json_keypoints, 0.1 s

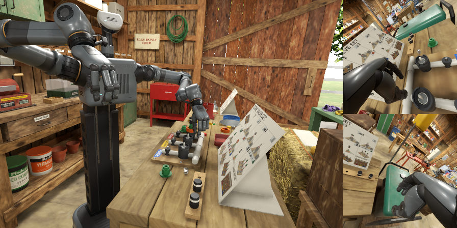R 609 -245 336, 1 0 -100, 99 17 1, 39, tips 17 18 123, 26 75 124, 6 74 124, -13 40 67. L 499 263 105, 2 -3 -100, -95 31 -2, 17, tips 17 -23 123, 26 -69 125, 6 -44 75, -13 -40 67. Base. Camera 1122 -435 431, -74 62 -25, 63 77 4
{"right": {"points": [608.1, -244.7, 456.1, 579.6, -250.0, 336.0, 638.2, -240.0, 336.3], "thumb": [16.5, 18.5, 123.2], "index": [26.1, 74.6, 124.4], "middle": [5.6, 74.3, 124.1], "ring": [-13.1, 40.4, 66.7]}, "left": {"points": [496.9, 265.8, 224.6, 481.2, 268.4, 104.2, 516.1, 257.0, 105.1], "thumb": [16.8, -23.3, 123.4], "index": [25.6, -69.5, 124.7], "middle": [5.6, -43.5, 74.5], "ring": [-13.1, -40.1, 66.5]}, "base": [0.0, 0.0, 0.000]}

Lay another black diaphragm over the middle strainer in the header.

{"right": {"points": [608.5, -245.5, 455.6, 579.9, -250.9, 335.5, 638.7, -240.9, 335.8], "thumb": [16.7, 18.5, 123.2], "index": [26.4, 74.2, 124.4], "middle": [5.6, 74.3, 124.0], "ring": [-13.3, 39.9, 66.2]}, "left": {"points": [486.4, 317.2, 217.5, 469.3, 318.8, 97.3, 505.6, 310.3, 97.8], "thumb": [16.8, -22.4, 123.1], "index": [25.3, -69.6, 124.6], "middle": [5.6, -43.6, 74.2], "ring": [-13.2, -40.4, 66.0]}}
